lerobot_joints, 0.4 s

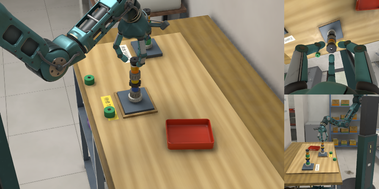R joints -87 29 86 8 -75 169, 88 518 196, 0 0 -100, 16 -99 0, 42, tips 0 -29 152, 25 15 152, -25 15 152. Torso joints 817. Base. Camera 878 -333 962, -52 59 -62, 75 67 0
{"j1.pos": -87.4, "j2.pos": 28.9, "j3.pos": 85.9, "j4.pos": 8.0, "j5.pos": -75.3, "j6.pos": 169.0, "grip.pos": 28, "thumb_x.pos": 0.0, "thumb_y.pos": -29.5, "thumb_z.pos": 152.1, "index_x.pos": 25.3, "index_y.pos": 14.6, "index_z.pos": 152.1, "middle_x.pos": -25.3, "middle_y.pos": 14.6, "middle_z.pos": 152.1, "t1.pos": 816.6, "forward.pos": 0.0, "left.pos": 0.0, "turn_left.pos": 0.0}

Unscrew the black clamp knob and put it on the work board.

{"j1.pos": -87.4, "j2.pos": 28.6, "j3.pos": 85.6, "j4.pos": 8.1, "j5.pos": -74.6, "j6.pos": 168.8, "grip.pos": 24, "thumb_x.pos": 0.0, "thumb_y.pos": -25.5, "thumb_z.pos": 152.1, "index_x.pos": 21.3, "index_y.pos": 12.6, "index_z.pos": 152.1, "middle_x.pos": -21.3, "middle_y.pos": 12.6, "middle_z.pos": 152.1, "t1.pos": 816.6, "forward.pos": -0.1, "left.pos": 0.0, "turn_left.pos": 0.0}
